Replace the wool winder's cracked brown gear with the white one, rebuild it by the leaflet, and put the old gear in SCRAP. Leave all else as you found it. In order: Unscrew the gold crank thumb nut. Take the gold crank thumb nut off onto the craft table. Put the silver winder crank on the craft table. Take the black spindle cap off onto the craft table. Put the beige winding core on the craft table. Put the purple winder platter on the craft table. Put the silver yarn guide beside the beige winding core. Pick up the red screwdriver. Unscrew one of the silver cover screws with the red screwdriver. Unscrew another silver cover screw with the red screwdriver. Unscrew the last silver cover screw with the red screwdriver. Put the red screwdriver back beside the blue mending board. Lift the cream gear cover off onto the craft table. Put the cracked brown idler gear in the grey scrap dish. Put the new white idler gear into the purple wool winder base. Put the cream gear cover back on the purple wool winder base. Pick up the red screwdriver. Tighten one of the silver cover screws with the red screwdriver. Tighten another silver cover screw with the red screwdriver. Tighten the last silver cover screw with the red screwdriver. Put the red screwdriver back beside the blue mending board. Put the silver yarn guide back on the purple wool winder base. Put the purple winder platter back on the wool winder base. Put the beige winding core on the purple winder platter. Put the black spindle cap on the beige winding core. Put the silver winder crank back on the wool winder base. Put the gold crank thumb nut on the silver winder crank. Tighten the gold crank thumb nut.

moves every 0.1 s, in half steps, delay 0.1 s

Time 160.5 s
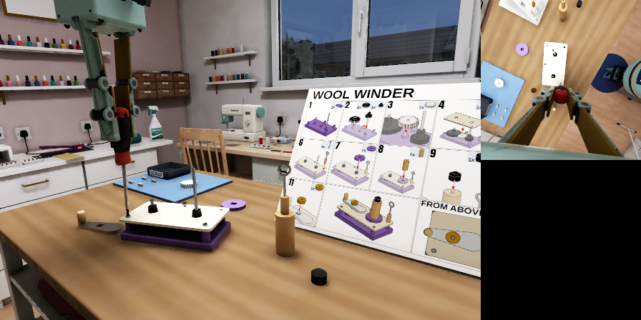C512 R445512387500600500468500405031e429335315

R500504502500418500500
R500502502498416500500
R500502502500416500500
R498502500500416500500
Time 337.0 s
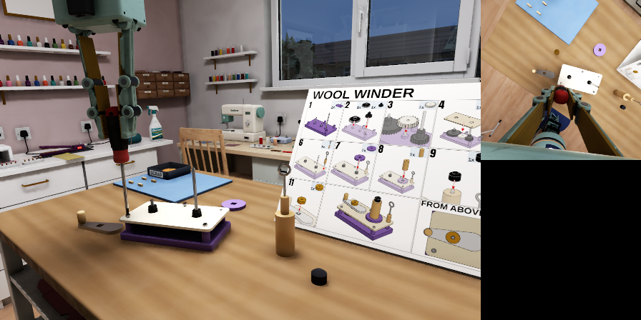C512 R444512388500600500596500473031e428335316

R502504500500584500500
R502504500500584502500
R502504498500584500500
R502504498500584500500
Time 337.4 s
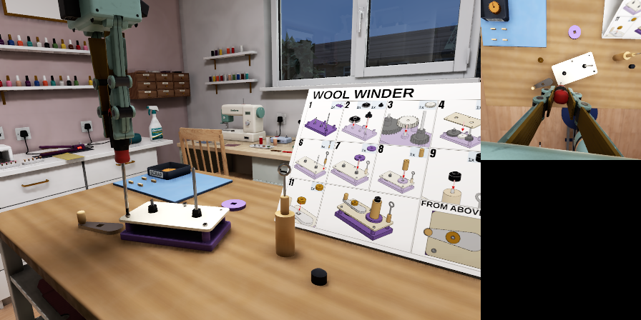C512 R444512388500600500564500423031e429335316

R502504498500584500500
R502504498500584502500
R500504498500584500500
R500504498498584500500
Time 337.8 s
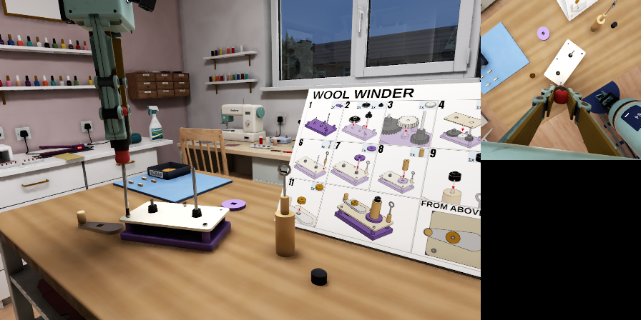C512 R445512387500600500508500400031e429335315

R500504498500584500500
R500504498500584502500
R500504498500584500500
R498504498500584500500
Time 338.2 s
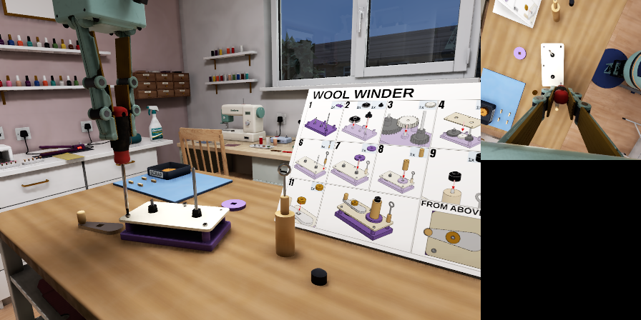C512 R445512387500600500449500414031e429335315

R498504498500584500500
R500504498500584502500
R500504498500584502500
R498504498500584500500
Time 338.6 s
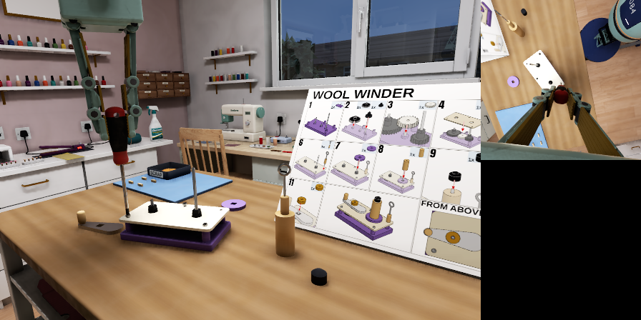C512 R444512387500600500409500459031e428335315

R498504498500570500500
R500504500500538500500
hold
R500504500
